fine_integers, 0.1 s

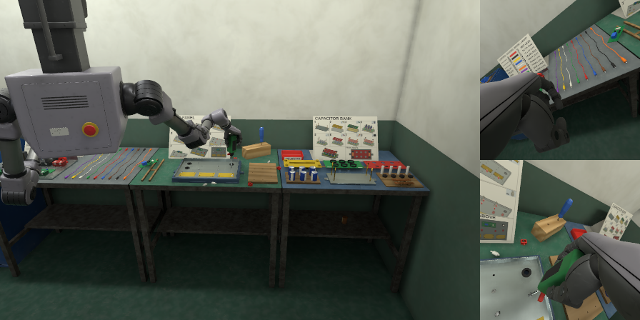R 598 -609 965, 3 4 -100, 54 -84 -2, 35, tips 16 20 124, 23 71 126, 5 71 126, -13 69 121, -32 65 109. L 459 309 1007, 0 0 -100, -100 0 0, 6, tips 16 -31 108, 22 -61 109, 5 -43 74, -11 -40 66, -27 -38 60. Base. Camera -1062 -329 1599, 90 -18 -40, -20 -98 -1
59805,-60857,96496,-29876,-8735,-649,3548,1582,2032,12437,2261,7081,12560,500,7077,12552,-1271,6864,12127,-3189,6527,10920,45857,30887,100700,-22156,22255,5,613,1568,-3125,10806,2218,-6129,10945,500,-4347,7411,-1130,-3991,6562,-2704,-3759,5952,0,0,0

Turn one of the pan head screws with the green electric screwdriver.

59883,-60948,96572,-29916,-8746,-649,2051,2115,6530,10535,2061,4481,11654,500,5593,12051,-1273,6289,11962,-3208,6516,10921,45890,30848,100698,-22156,22255,-1,597,1576,-3191,10806,2218,-6054,10941,500,-4342,7386,-1134,-3990,6571,-2726,-3729,5885,0,-8,0
